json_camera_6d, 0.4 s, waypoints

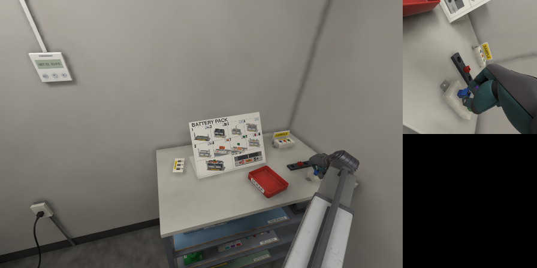R 594 188 861, 43 67 60, -26 -55 80, 0, tips 15 35 122, 16 64 122, 7 32 70, -8 29 64, -17 31 57. Base. Camera 679, 0 -84 -53
{"arm": {"position": [0.594, 0.188, 0.861], "rotation": [-0.865, 0.498, 0.058, -0.261, -0.546, 0.796], "gripper": 0.000, "thumb": [0.015, 0.035, 0.122], "index": [0.016, 0.064, 0.122], "middle": [0.007, 0.032, 0.070], "ring": [-0.008, 0.029, 0.064], "little": [-0.017, 0.031, 0.057]}, "base": [0.000, 0.000, 0.000]}

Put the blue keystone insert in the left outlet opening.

{"arm": {"position": [0.594, 0.195, 0.866], "rotation": [-0.866, 0.498, 0.058, -0.261, -0.546, 0.796], "gripper": 0.001, "thumb": [0.017, 0.053, 0.114], "index": [0.018, 0.044, 0.117], "middle": [0.007, 0.032, 0.070], "ring": [-0.008, 0.029, 0.063], "little": [-0.016, 0.031, 0.058]}, "base": [0.000, 0.000, 0.000]}
